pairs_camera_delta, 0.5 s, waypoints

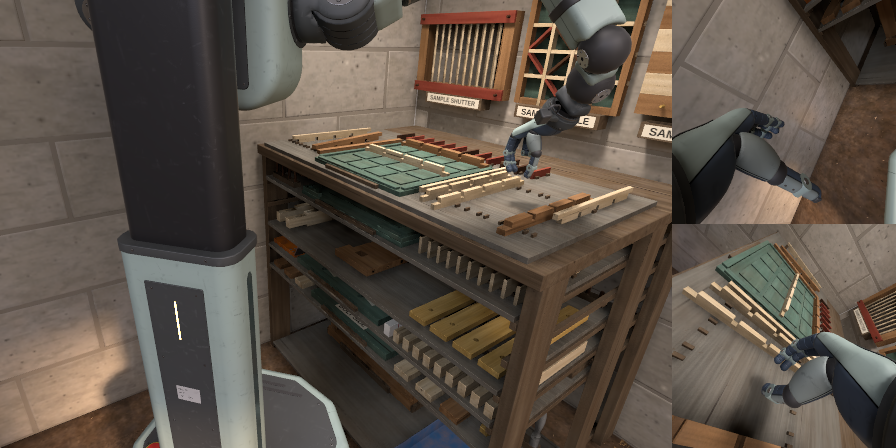R 369 -109 842, -3 92 40, -35 -39 85, 28, tips 13 19 104, 20 60 105, 6 60 106, -8 34 55. L -438 218 1123, -4 88 46, 19 46 -87, 81, tips 13 10 103, 18 -89 104, 3 -89 105, -11 -90 102. Base. Camera 1150, 3 -92 -40

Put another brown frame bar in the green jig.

R: position x=+14 y=+48 z=-57 rotation rx=+0.3 ry=-12.7 rz=-5.0 thumb thumb_x=+0 thumb_y=-1 thumb_z=+0 index index_x=+0 index_y=-1 index_z=+0 middle middle_x=+0 middle_y=+0 middle_z=+0 ring ring_x=+0 ring_y=+0 ring_z=+0 | L: position x=+0 y=+0 z=+0 | base forward=+0 left=+0 turn_left=+0.0
